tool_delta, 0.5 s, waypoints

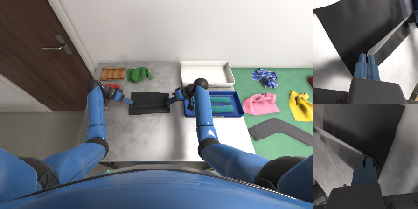R 74 735 435, -67 74 -1, 68 62 40, 2. L -160 735 438, 70 71 2, 60 -58 -55, 2. Base. Head 0 60. Camera 785, 0 87 50, 100 0 0

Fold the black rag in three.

R470472485497499501498 L483530484502498509499 B500500500
